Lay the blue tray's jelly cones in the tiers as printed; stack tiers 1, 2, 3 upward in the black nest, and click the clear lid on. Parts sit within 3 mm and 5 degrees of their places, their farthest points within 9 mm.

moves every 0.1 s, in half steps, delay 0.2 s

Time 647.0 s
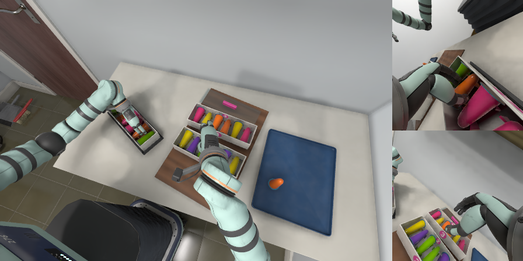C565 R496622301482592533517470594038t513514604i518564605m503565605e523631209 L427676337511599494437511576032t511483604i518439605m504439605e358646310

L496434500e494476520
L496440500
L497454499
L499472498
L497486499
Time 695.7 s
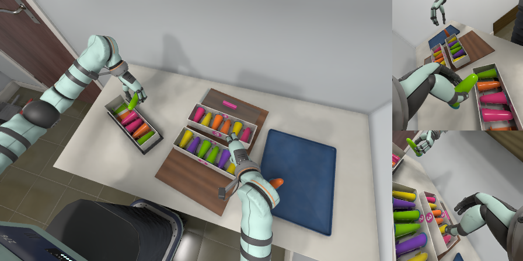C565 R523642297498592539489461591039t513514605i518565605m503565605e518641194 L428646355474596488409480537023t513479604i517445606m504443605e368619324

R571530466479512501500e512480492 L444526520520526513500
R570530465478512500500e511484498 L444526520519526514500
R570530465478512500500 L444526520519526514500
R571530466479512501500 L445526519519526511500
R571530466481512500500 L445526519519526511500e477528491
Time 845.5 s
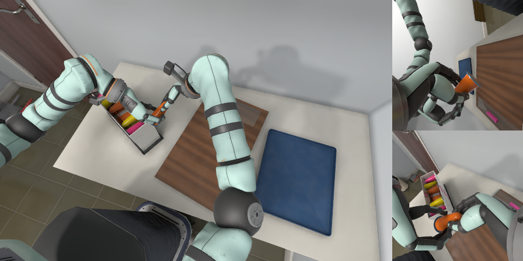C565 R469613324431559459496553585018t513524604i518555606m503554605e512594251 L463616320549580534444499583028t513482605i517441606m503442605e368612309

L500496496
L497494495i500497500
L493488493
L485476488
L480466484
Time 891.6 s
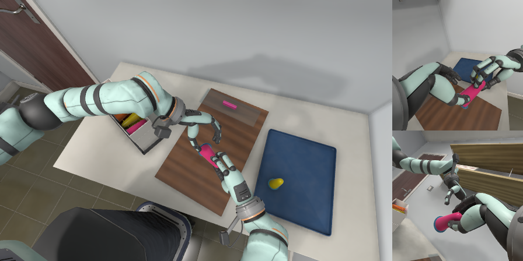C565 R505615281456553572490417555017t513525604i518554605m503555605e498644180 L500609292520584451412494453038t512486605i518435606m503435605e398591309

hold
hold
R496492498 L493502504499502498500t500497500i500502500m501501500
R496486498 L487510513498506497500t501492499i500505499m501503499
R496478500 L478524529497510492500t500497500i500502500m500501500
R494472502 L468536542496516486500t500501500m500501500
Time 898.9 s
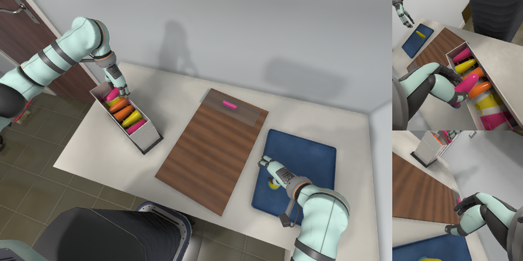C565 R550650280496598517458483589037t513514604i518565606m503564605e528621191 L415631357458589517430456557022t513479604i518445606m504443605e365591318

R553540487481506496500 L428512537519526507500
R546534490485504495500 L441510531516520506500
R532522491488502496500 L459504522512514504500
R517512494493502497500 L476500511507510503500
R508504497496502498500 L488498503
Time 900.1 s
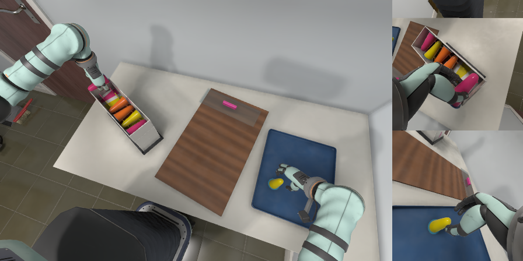C565 R565662277500600499462501592038t513514604i518565606m503564605e530616200 L397635368460581542448442563022t513479604i518445606m504443605e353595316

hold
L501496497
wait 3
R497506499t500505500i500495500m501495500 L497504499502500499500
R497516499 L497514499
R499528498t500505500i500494500 L497532499
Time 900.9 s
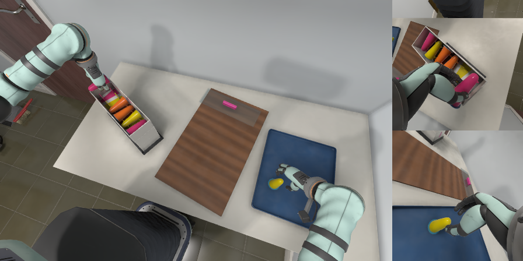C565 R565663277500600500461500592036t513515604i518564606m503563605e530617201 L397635368460581542448442562022t513479604i518445606m504443605e353595316

R499536498t500502500i500498500m499500500 L497548499502502499500
R499532498t500506499i500496499m500499500 L499552498
R499522498t499500500i500498500m499500500 L499546498
R499512498t500504499i500496499m500498500 L498532497
R497504499t500499500i500501500 L498518497
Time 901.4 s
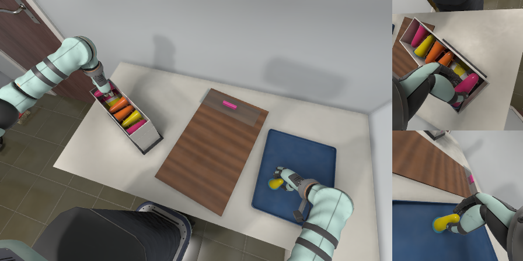C565 R565672277500600500462500592024t513522604i518557605m503559605e528619203 L397648369460581543448441562022t513479604i518445606m504443605e355602314

L498506497
L498500497
hold
L499498498
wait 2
Lt501492498i500503499m500499500
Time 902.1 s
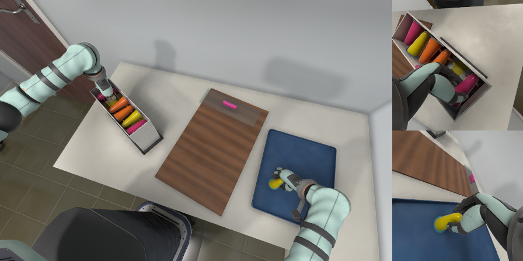C565 R565673277500600500462500592024t513521604i518558605m503558605e528619204 L397651369461581543448441562022t513480604i518445605m504444605e355603313

Lt499504500i500497500m500496500
Lt499506500i499497500m500497499
Lt499506500i499497500m500497499
Li500496500m500498500
Lt500499500
Lm500499501
hold
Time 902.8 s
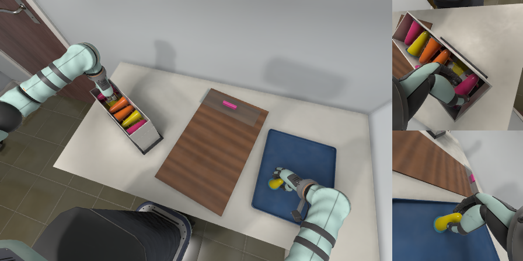C565 R565673277500600500462500592024t513521604i518558605m503558605e528619204 L397651368461581543448441562033t512485604i517440605m504440605e355603313

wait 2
R499498498t500503500i500496500m500496500
hold
Rt500503500i500496500m500495500
Rt500498500m500495500
Rt500503500m500499500
Rt500509498i500496499m500499499
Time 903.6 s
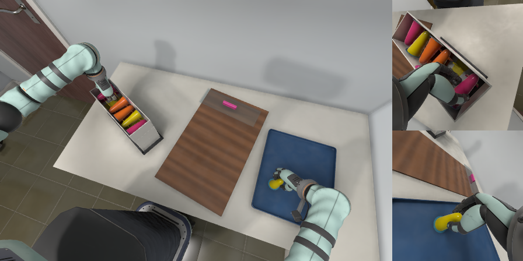C565 R565673277500600500462500592020t513522604i518555605m503554605e528619204 L397651369461581543448441562032t512484604i517439605m504439605e355603313

Rt501514497i500494498m500499499
R499498498t501512497
R497500499t501512497i500492498m501495498
Rt500507499i500495499m501496499
Rt500508498i499494499
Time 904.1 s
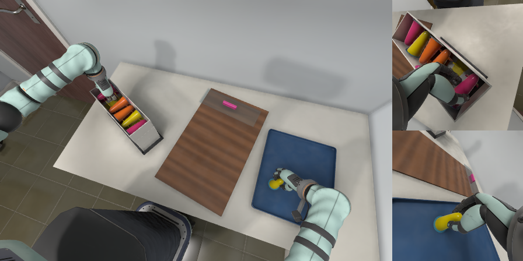C565 R565673277500600500462500592017t513524604i518554605m503554605e528619204 L397651368461581543448441562032t512484604i517439605m504439605e355603313

Rt500510497i499494498m500496499
R498500497t501511497i499493498
Rt502512497
hold
hold
Rt501511497i500494498
Rt500511497
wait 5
R499492498 L501490494
R497482499 L506480491
R489466505500500504500 L510460486
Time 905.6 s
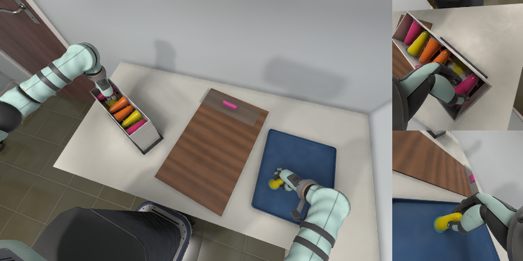C565 R565673277500600500462500592017t513524604i518554605m503554605e528619204 L397650368461581543448441562032t512484604i517439605m504439605e355603314

R476452511499500510500 L513440480
R463446519498500516500 L522436471500504496500
R451444527500500522500 L532442465498510489500e500488504
R442446535499500527500 L546458453495516484500
R436448541498500530500 L557472444494520480500
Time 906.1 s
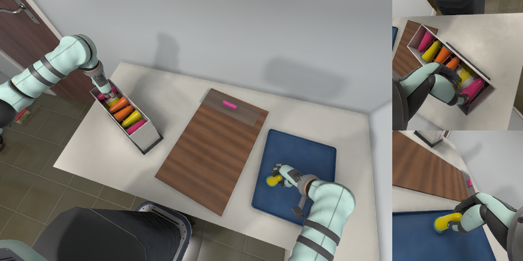C565 R559663280491600499462498592017t513524604i518554605m503554605e529617204 L402638363464582545448442563032t512484604i517439605m504439605e353598315

R433448541498500530500 L564480437494520476500
R433448541498500530500 L567486435494522476500
R433448541498500530500 L568488432495524474500
R432450539498500530500 L570488431494524473500e526534488
R432450539498500530500 L569488434493524474500e532536487
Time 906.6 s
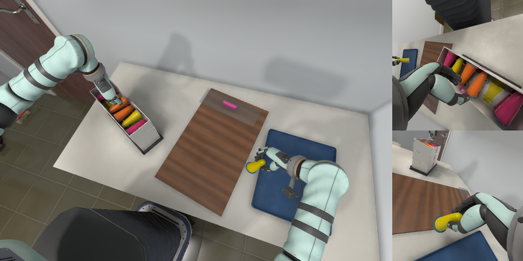C565 R541649292465593497464490593017t513524604i518554605m503554605e529615212 L420632347490589545452456576032t512484604i517439605m504439605e355602314

R433450541499500532500 L569490434494524476500
R433452541501500531500 L567490435495522474500
R433450541500500529500 L567488435494524473500
R432450539498500530500 L569488434494524473500
R432450539498500530500 L569490434495524474500e550536475
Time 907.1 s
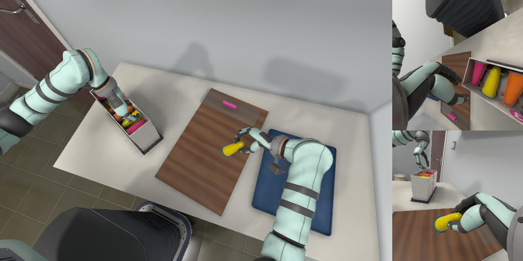C565 R522636303440580495468481593017t513524604i518554605m503554605e525614221 L441629329521589540461471587032t512484604i517439605m504439605e364611310

R432452539498500530500 L569490434495524474500e553536471
R434454538498502530500 L567488435494522476500e551530469
R440456536499502527500 L560488442495520477500e548524471
R447462529500500522500 L551492450497518481500e540520474
R463472519500500514500 L535494466497512485500e530514480
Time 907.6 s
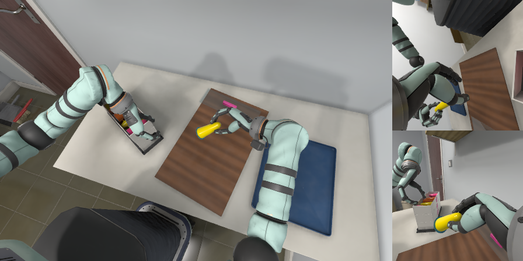C565 R503622315420560494474475593017t513524604i518554605m503554605e520614230 L461627311549583527476483596032t512484604i517439605m504439605e377619303

R479482511501500509500 L519496478499508491500
R488490503500500504500 L507496488500504496500
R493494500 L502496496
L499498498
hold
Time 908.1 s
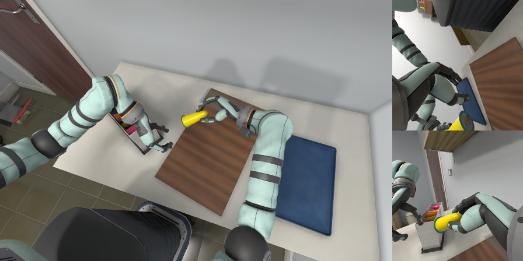C565 R496617319414551493476473593017t513524604i518554605m503554605e517614233 L469626304559578521483486598032t512484604i517439605m504439605e381621300

hold
hold
R491496489500498500500 L502486499497498499500t501502500i500496500m500496500
R484492479501494497500 L509474499494496499500
R473490465503490493500 L522462500493492500500
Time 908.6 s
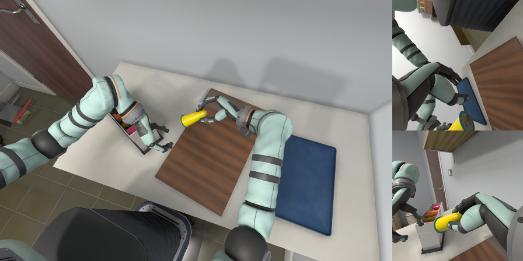C565 R496617318414551493476473593017t513524604i518554605m503554605e517615232 L469625304559578521482487598033t512484604i517438606m504438605e382621300

R465488456505486492500 L532454501488488500500
R467488457505486492500 L534464502488490500500t500501500
R474490467503488493500 L533480503493492500500
R483492480 L524494504e515484505
R490494492 L512502504499498498500e503488508
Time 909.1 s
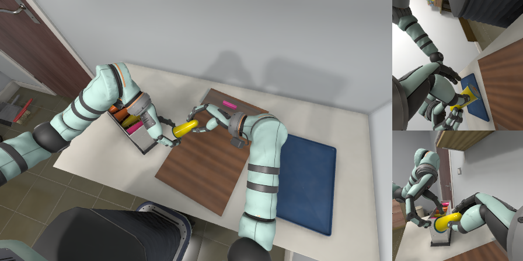C565 R489615308419557486464472589017t513524604i518554605m503554605e519618226 L478617305557580519475495597038t513486604i517435606m504435605e389614302

R495496496500498500500
L497498499
L499498498
hold
hold
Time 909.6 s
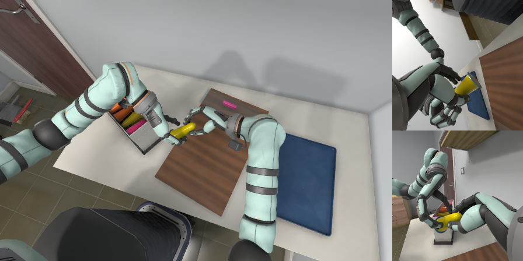C565 R488615307420557484463472589017t513524604i518554605m503554605e519618226 L480618306557580519474496596038t513486604i517435606m504435605e389613303

hold
Lt500497500i500503500m500503500
L499498498t500495500i500505500m500505500
Li500505500
Lt500496500i500506500m500505500
Lt500496500i500506500m500505500
Lt500496500m500505500
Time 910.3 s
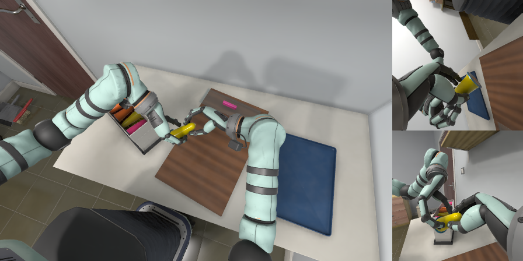C565 R488615307420557484463472589017t513524604i518554605m503554605e519618226 L480618306557580519474496596029t513482604i517440606m504440605e390613303

Lt500499500i500502500m499500500
Lt500495499i500504499m500500499
Lt501491498i500507498m500501499
Lt501488497i500508497m500503499
hold
Lt501488497i500509497m500503499
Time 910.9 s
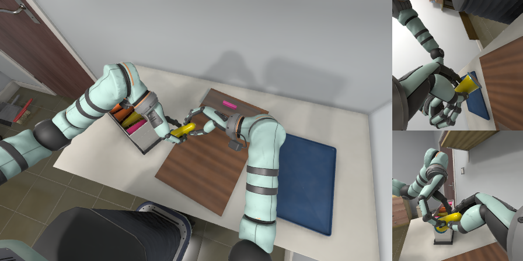C565 R488615307420557484463472589017t513524604i518554605m503554605e519618226 L480618306557580519474496596023t513479604i518444606m503443605e390613303

Li500509498
hold
Rt501505499i500497499m500498499
R497496499t501500500i500500501m500499500 L496496498
R497494499t500499500i500501500m500501500
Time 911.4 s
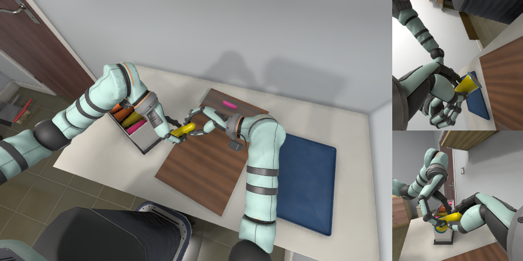C565 R488615307420557484463472589017t513524604i518554605m503554605e519618226 L480618306557580519474496596022t513479604i518444605m503444604e390613303

Rt500499500i500502500m500502500 L497496499
Rt500498500i500502500m500503500 L497496499
Rt500498500i500503500m500503500
R499496498t500492500i500508500m500509500
R504492500t500493500i500508500
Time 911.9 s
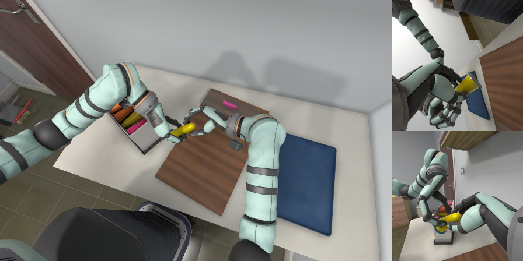C565 R488615307420557484463472589023t513521605i518556605m503557606e519618226 L480618306557580519474496596022t513479604i518444605m503444604e390612303

R514486500 L496496500
R526480500501502497500 L492498503498498501500
R534482497500506493500 L480500510496496505500
R536490489497510488500 L462504522494494506500
R535500480495514482500 L445506536491492508500
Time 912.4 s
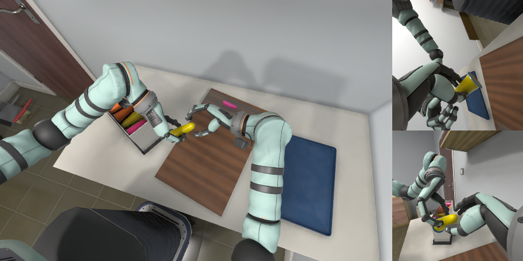C565 R492612308420559485464473589038t513514605i518564605m503565606e522614226 L479618306556581519473497596022t513479604i518444605m503444604e388612304

R533508474495518474500 L431508547487488513500
R531512470494520473500e521500458 L422512553485486514500
R530516469493520471500e518502458 L419512555485486514500
R533516469493522471500 L419512555486486516500
R533516469493522471500 L418514558485486517500
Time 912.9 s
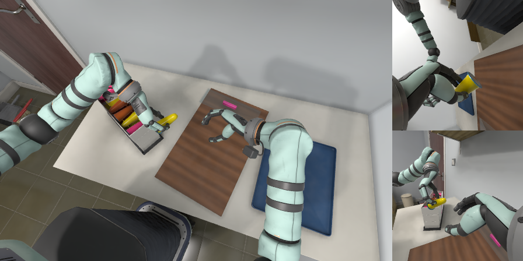C565 R503615302432573494474484595038t513514605i518564605m503565606e528614215 L462621318545588515463504593022t513478604i518444605m503444604e374611309

R530516469495520470500 L420512557485486517500
R530518469495520470500 L419512555486486516500e459484510
R532518468494522473500 L417512556486486516500
R532516468494522473500 L418514558485486517500
R531516470493522471500 L420514557485484517500
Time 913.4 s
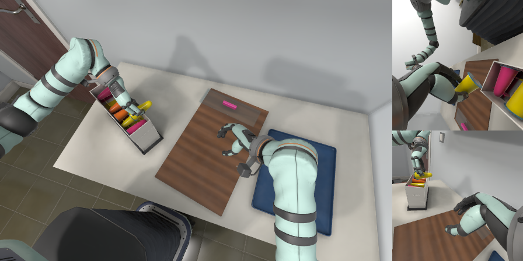C565 R513621294455589502491494599038t513514605i518564605m503565606e533612202 L439626334530595507450510586022t513478604i518444605m503444604e360607312

R531518470493522471500 L420514557486484516500
R531518470493520471500e503498472 L420512557486486516500
R531518470493520471500 L419512555486486516500
R529518472494520473500 L424512552488486515500
R526516474495518474500 L432510546490488514500
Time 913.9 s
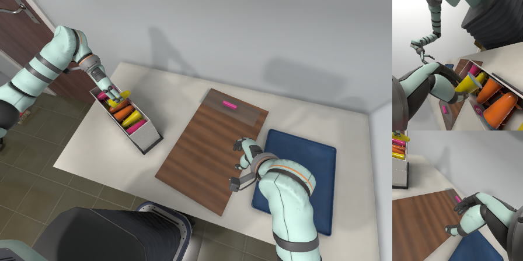C565 R523627286481598503511499599038t513514605i518564605m503565606e535610192 L417631350515599495436514576022t513478604i518444605m503444604e353599315

R519510478497514481500 L447508536490492511500
R510506486497508488500 L468504521495494508500
R507504493498504494500 L485500510499498506500
R502500496499502498500 L492498503499500503500
hold
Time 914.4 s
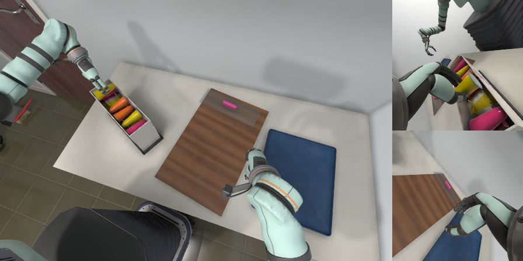C565 R529631281499600500524500597038t513514605i518564605m503565606e536609188 L402634360507599488429513569022t513478604i518444605m503444604e356593317

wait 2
R499496498
hold
L501496497
L502496496
Lt502489497i499510497
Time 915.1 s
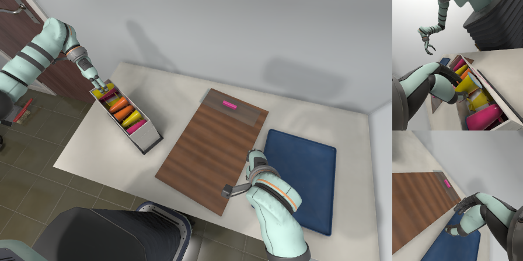C565 R530631281500600500525500597038t513514605i518564605m503565606e536609188 L402634360506599488429513569022t513478604i518444605m503444604e357593317

hold
hold
L498504497
L498514497
L498532497500498500500
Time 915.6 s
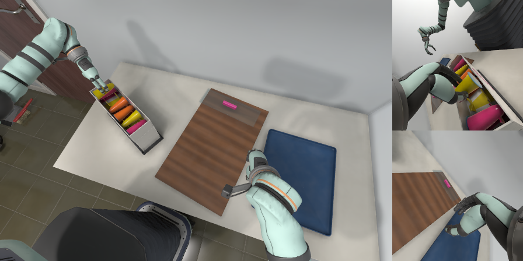C565 R530631281500600500525500597038t513514605i518564605m503565606e536609188 L402634360506599488429513569022t513478604i518444605m503444604e357593317

L501548497
L501550497
L501544497
L501530497
L498516497
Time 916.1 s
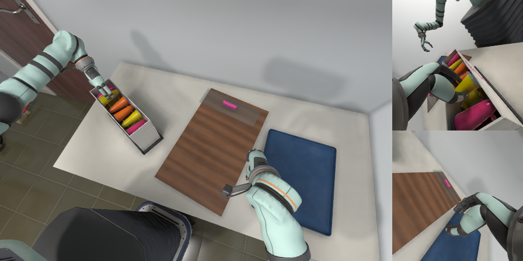C565 R530631281500600500525500597038t513514605i518564605m503565606e536609188 L402647360506599487428513568022t513479604i518444605m503445604e361597316

L498504497
L498500497
hold
hold
L501498497
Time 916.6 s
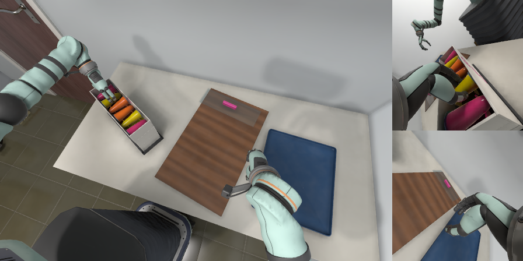C565 R530631281500600500525500597038t513514605i518564605m503565606e536609188 L402649360506599488428513568022t514479604i518444605m503445604e363598316

hold
hold
Lt499504500i500497500m500497500
Lt498507500m500497499
Lt498508500i499497500
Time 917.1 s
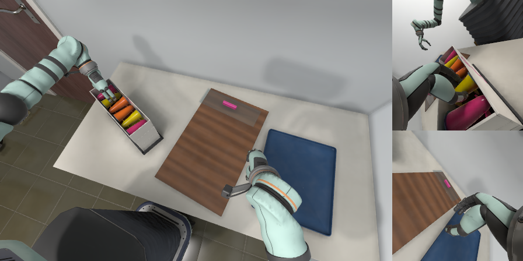C565 R530631281500600500525500597038t513514605i518564605m503565606e536609188 L402649360506599488428513568023t514480604i518444605m503444604e363598316

Li499497500m500496500
Lt500501500i500496500m500496501
Lt500498500i501498500
Lm500499501
Lm500500501
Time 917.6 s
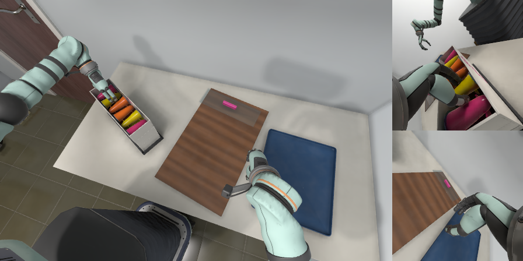C565 R530631281500600500525500597038t513514605i518564605m503565606e536609188 L402650360506599488428513568034t512485604i518439605m503439604e363598316

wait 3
L498490497
L496478498
L497464499
L497444499
L497432499
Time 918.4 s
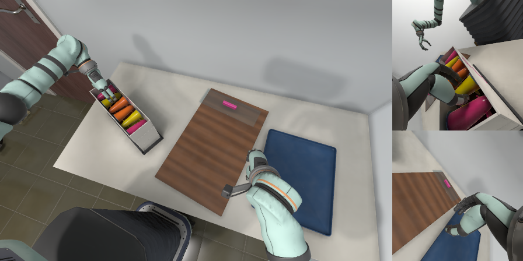C565 R530631281500600500525500597038t513514605i518564605m503565606e536609188 L402647361506599488428513568033t512484604i518439605m503439605e362597316

L497440499
L498456497
L498474497
L499486498
hold
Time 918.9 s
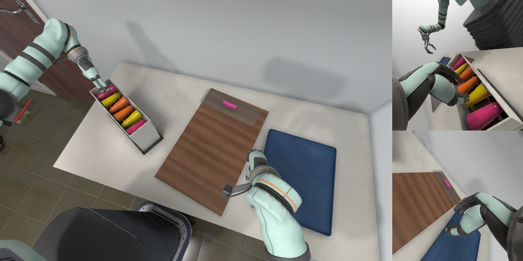C565 R530631281500600500525500597038t513514605i518564605m503565606e536609188 L402633361506599488428513568033t512484604i518439605m503439605e358592318

hold
hold
L500496496500496500500t501499500i500501500
L504496495500492500500t501494500i499504500m500502500
L508498495501484502500t501499500i500501500m501500500
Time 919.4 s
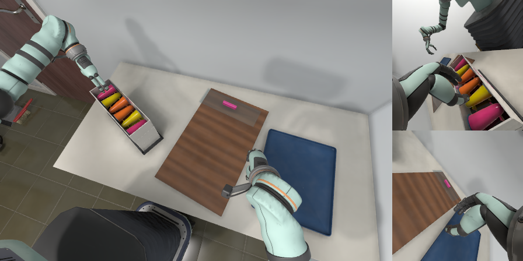C565 R530631281500600500525500597038t513514605i518564605m503565606e536609188 L402632361506599488427513567033t512484604i518439605m503439605e357592318

L513498494501476502500t500495500i500503500m500502500
L516496492501470502500t500501500i500498500m500499500
L519498492501466502500
L521498491501464502500m500499500
L521498491501464502500
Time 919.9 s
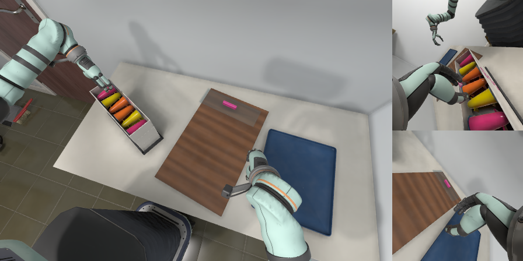C565 R530631281500600500525500597038t513514605i518564605m503565606e536609188 L406632360507599490413511549029t513481604i518440605m503439605e350597315

L521498491502464503500
L522498493502464503500
L523498492501464502500
L521498491499464503500
L521498491500464504500
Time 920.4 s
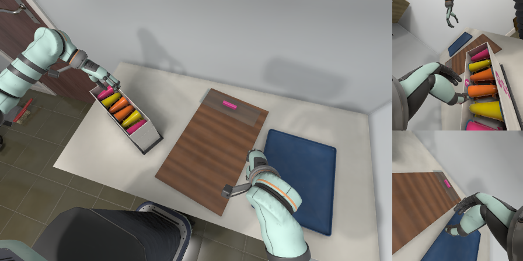C565 R530631281500600500525500597038t513514605i518564605m503565606e536609188 L413632359506600494402507516030t513482604i518439605m503439605e343601312

L522498493502464503500
L522498493501464502500
L521496491501464502500
L521496491502466503500
L523498492502466503500
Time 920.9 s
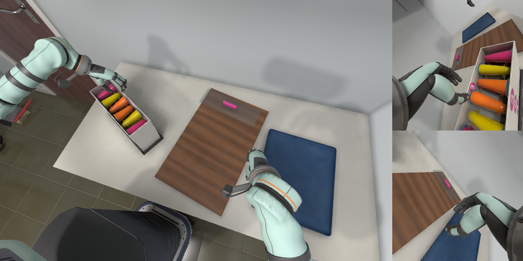C565 R530631281500600500525500597038t513514605i518564605m503565606e536609188 L419633357504600496402504482030t513482604i518439605m503439605e339602310

L523498492502464503500
L523498492502464503500
L522496493501464502500
L521496491501464502500
L519498492501468502500
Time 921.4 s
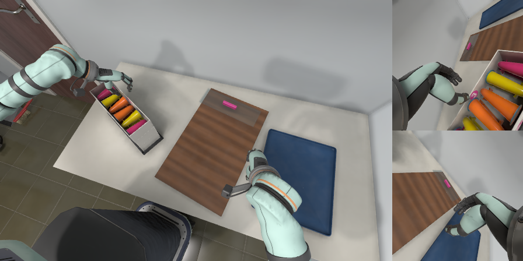C565 R530631281500600500525500597038t513514605i518564605m503565606e536609188 L425633356502600499413501450030t513482604i518439605m503439605e340602311

L516498495501474502500
L511496495501482502500
L507496496501488502500
hold
L499498498500498500500
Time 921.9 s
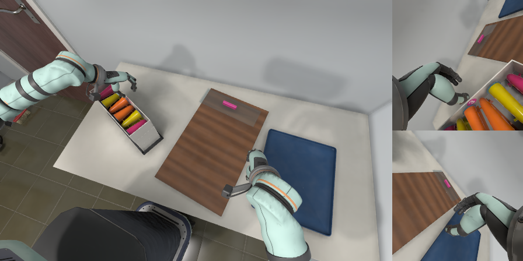C565 R530631281500600500525500597038t513514605i518564605m503565606e536609188 L429633355500600500427500432030t513482604i518439605m503439605e344602312

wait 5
L497496499
hold
hold
hold
R495496503 L502498506500498500500
R488494510 L509498518500494500500
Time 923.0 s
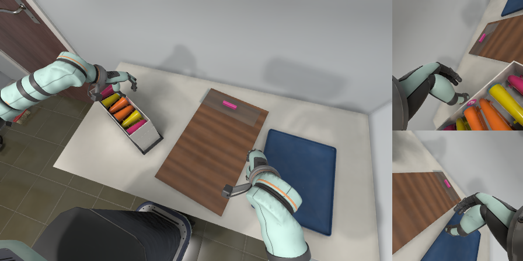C565 R530631281500600500525500597038t513514605i518564605m503565606e536609188 L429633355500600500427500431030t513482604i518439605m503439605e344602312

R478492521 L518498536500488500500
R470492531 L526498555500482500500
R462490541 L534496571500478500500
R458488546 L538496578502476499500
R458488546e485510562 L540498577503476501500
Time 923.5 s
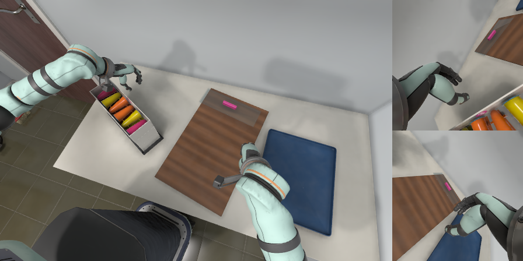C565 R523630288500600500525500597038t513514605i518564605m503565606e535609197 L435633367500600499437499423030t513482604i518439605m503439605e356600315

R461488542 L537496572503476501500
R468490532 L528496554502482499500
R477490520 L517496537504488500500
R485492510 L509494521504492500500
R492496503 L503494508
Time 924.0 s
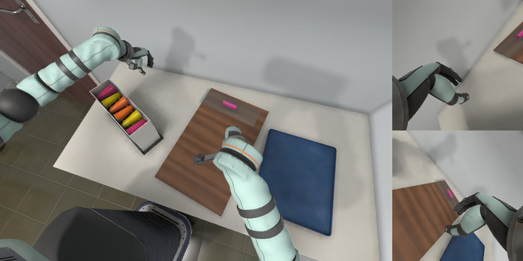C565 R515628299500600500525500597038t513514605i518564605m503565606e532610210 L444633384500600499452499412030t513482604i518439605m503439605e376594316

hold
hold
B500499500
B501493498
B502483495
B504471492
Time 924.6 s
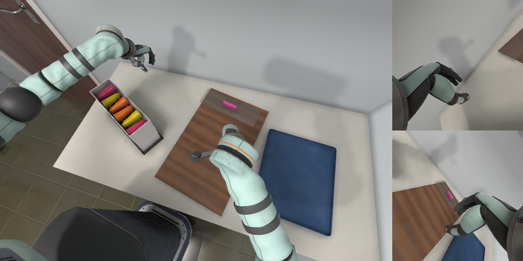C565 R514628299500600500525500597038t513514605i518564605m503565606e533610211 L445633386500600500453500412030t513482604i518439605m503439605e379593316

B505460489
B506451487
B506444485
B507439484
B507437483
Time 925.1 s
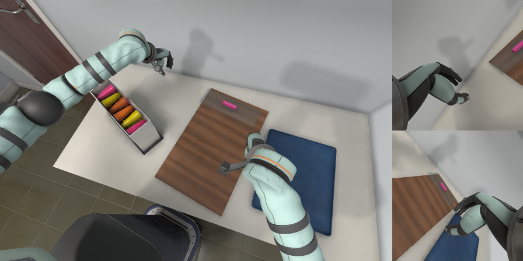C565 R537628288500600500529500596038t513514605i518564605m503565606e554610197 L472633377500600500450500414030t513482604i518439605m503439605e406593309

B507438483
B507440483
B507445485
B506453487
L493498501 B504463490
